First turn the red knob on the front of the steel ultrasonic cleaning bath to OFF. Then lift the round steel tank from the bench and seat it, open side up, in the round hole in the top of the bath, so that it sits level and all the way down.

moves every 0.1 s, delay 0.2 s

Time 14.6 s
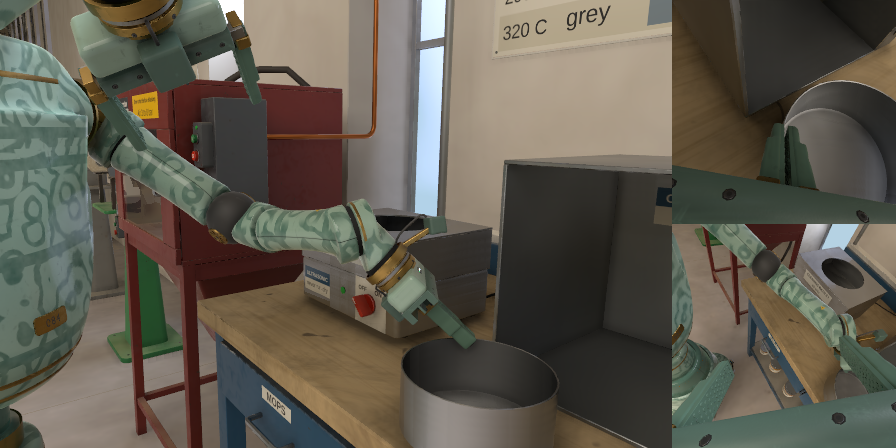C511 R465498380507561579590461522110e422513299 L546572414573568491488501401002e454538469

L499477500
L499484500
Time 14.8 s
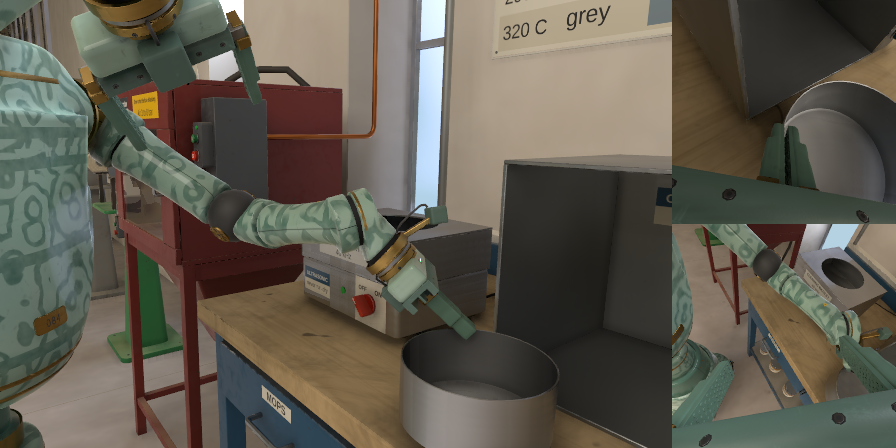C511 R465498380507561579590461522110e422513299 L546569414572569492487501401002e455537469

L499491500
hold
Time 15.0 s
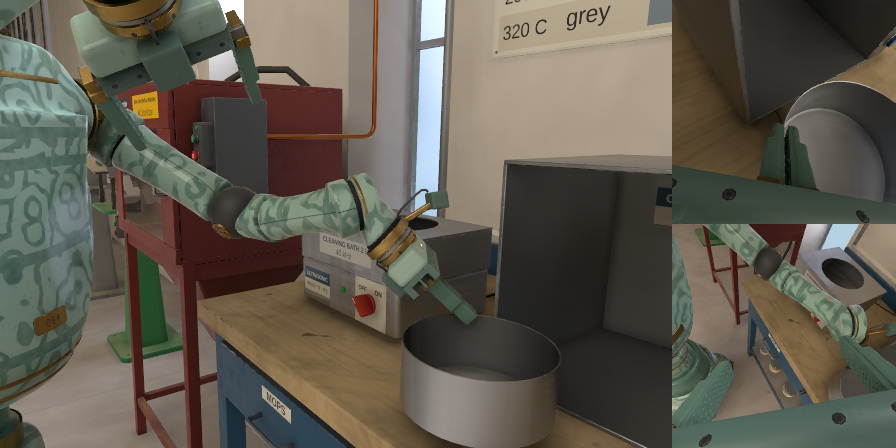C511 R465498380507561579590461522110e422513299 L546563414572568491487501401002e456536469

hold
L499498500
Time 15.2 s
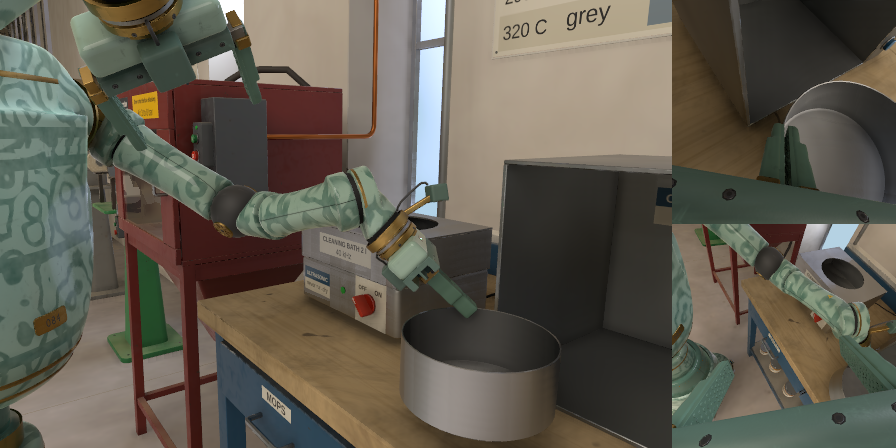C511 R465498380507561579590461522110e422513299 L546562414572568491487501401002e456536469

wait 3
L498497500498500500500
hold
hold
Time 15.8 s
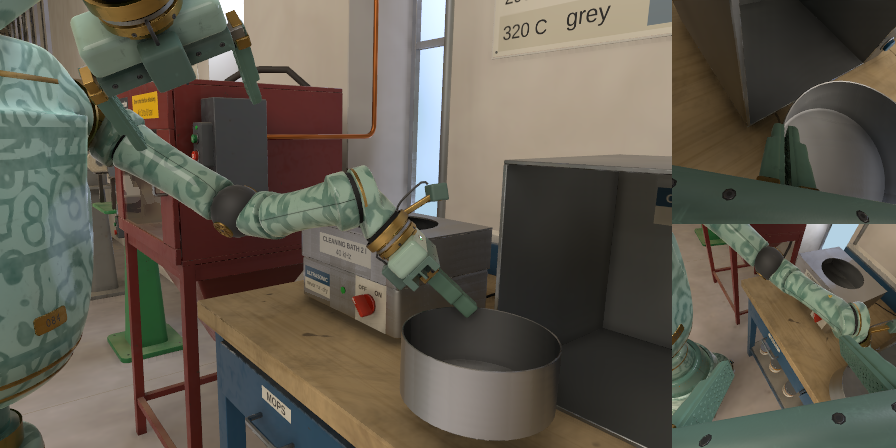C511 R465498380507561579590461522110e422513299 L546562414573568491488501401002e456536469

hold
L494489504498499499500
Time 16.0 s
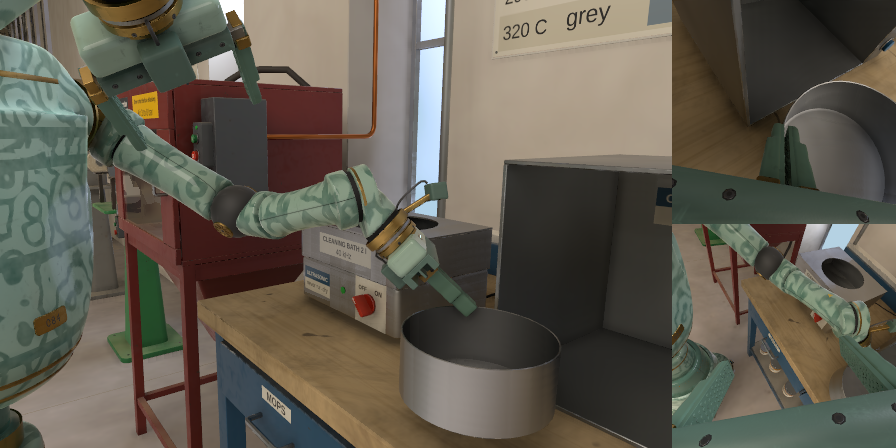C511 R465498380507561579590461522110e422513299 L546561414572568491488500401002e456536470

L488479510498498499500
L482469517498497499500e495508512
